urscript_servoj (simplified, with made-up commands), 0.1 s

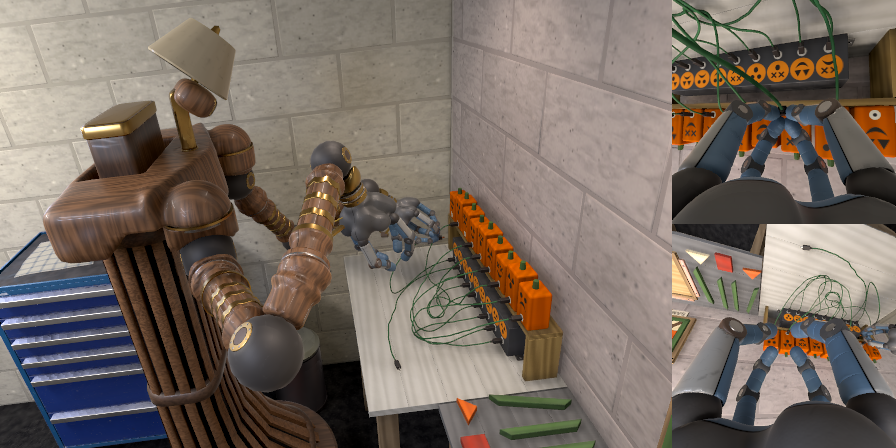R joints 72 94 -54 141 99 -95 11, 503 -263 420, 42 11 -90, 44 84 31, 35, tips 0 -27 179, 27 0 179, 0 27 178, -27 0 178. L joints 67 36 -74 129 28 -79 -26, 730 233 188, 78 -21 -59, -23 78 -58, 3, tips 0 16 176, 17 -3 176, 3 -6 171, -8 3 171. Torso joints 310. Base. Camera 364 -1204 986, 2 90 -44, 99 -7 -10
right: servoj([1.2622, 1.6319, -0.9343, 2.4566, 1.7309, -1.6611, 0.1895])
right: rq_move(210)
right: set_thumb([0.000, -0.027, 0.179])
right: set_index([0.027, 0.000, 0.179])
right: set_middle([0.000, 0.027, 0.178])
right: set_ring([-0.027, 0.000, 0.178])
left: servoj([1.1670, 0.6218, -1.2850, 2.2594, 0.4915, -1.3720, -0.4619])
left: rq_move(252)
left: set_thumb([0.000, 0.016, 0.176])
left: set_index([0.017, -0.003, 0.176])
left: set_middle([0.003, -0.006, 0.171])
left: set_ring([-0.008, 0.003, 0.171])
set_torso([0.310])
set_base([0.000, 0.000, 0.0000])

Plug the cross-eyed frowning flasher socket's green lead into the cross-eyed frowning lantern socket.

right: servoj([1.2625, 1.6326, -0.9314, 2.4559, 1.7340, -1.6615, 0.1890])
right: set_middle([0.000, 0.027, 0.179])
left: servoj([1.0687, 0.6490, -1.2458, 2.1947, 0.3856, -1.3757, -0.3620])
left: rq_move(255)
left: set_thumb([0.000, 0.000, 0.166])
left: set_index([-0.006, 0.008, 0.161])
left: set_middle([0.000, 0.007, 0.161])
left: set_ring([0.006, 0.000, 0.162])
set_torso([0.309])
set_base([0.000, 0.000, 0.0002])
